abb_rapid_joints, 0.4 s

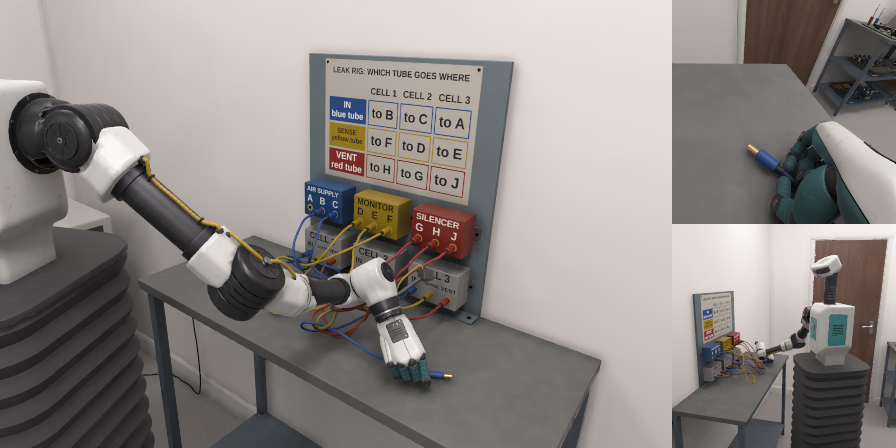R joints -5 49 64 15 -88 153, 199 -720 -5, 13 -34 -93, -93 -37 0, 0, tips 18 37 105, 18 59 106, 6 43 68, -10 41 60, -21 39 54. Torso joints 443. Base. Camera -641 -739 636, 91 22 -36, 24 -97 1
MoveAbsJ [-5.3,48.7,64.4,15.0,-87.8,153.4], vmax, fine, tool0;
g_MoveTo 0.0;
Set_thumb [18.0,37.2,104.9];
Set_index [18.4,59.0,106.3];
Set_middle [6.5,43.1,68.4];
Set_ring [-9.9,41.2,60.4];
Set_little [-21.0,39.0,54.5];
Set_torso [442.5];
Set_base [0.0,0.0,0.0];

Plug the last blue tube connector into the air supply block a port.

MoveAbsJ [-4.1,48.3,62.6,14.4,-87.0,152.5], vmax, fine, tool0;
g_MoveTo 12.7;
Set_thumb [16.9,27.1,107.0];
Set_index [17.0,66.2,108.1];
Set_middle [6.5,43.2,73.5];
Set_ring [-9.9,39.8,64.7];
Set_little [-21.3,39.2,58.6];
Set_base [-0.1,-0.2,0.0];
